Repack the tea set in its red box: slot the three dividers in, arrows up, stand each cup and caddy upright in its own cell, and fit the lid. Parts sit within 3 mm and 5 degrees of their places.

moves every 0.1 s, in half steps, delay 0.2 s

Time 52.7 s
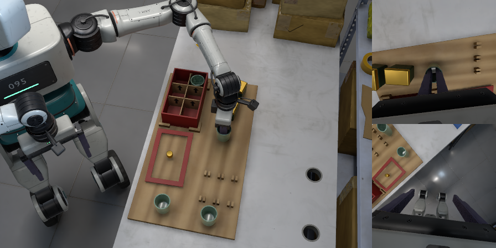C557 R406756381500600500413500451128e335692355 L520808436500600500478500402012e488730503

L461426562
L451438579
L443452589e449498587
Re502502499 L438468596e438506588
L436484597
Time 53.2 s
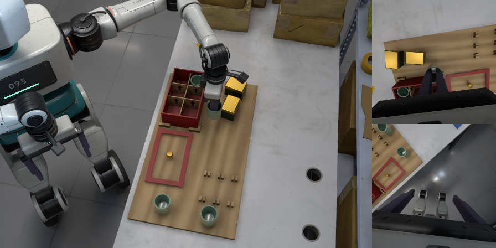C557 R405756381500600500413500451128e335692355 L511791451501600499478500402012e482727518

L444500586
L453518572
L471540542e461502532
L489558515e486502512
Re499500498 L500568503e500502500
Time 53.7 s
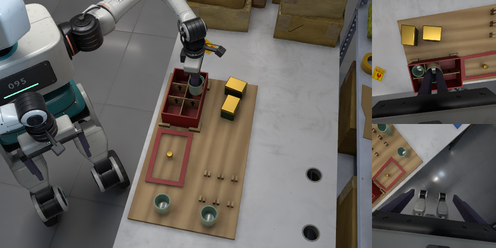C557 R405756381500600500413500451128e335692355 L496791473501600499479500402012e463728539

L500566500
L500554500
L498538501
L500518500
hold
